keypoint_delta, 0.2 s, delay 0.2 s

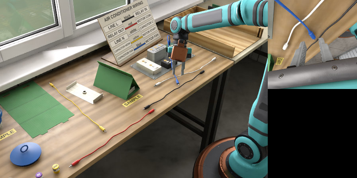R 216 833 1242, -4 89 -46, 100 0 -9, 31. Base. Camera 885, 0 60 80, 100 0 0

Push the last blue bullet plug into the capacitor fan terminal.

R502491504496502504495502501 B500500500
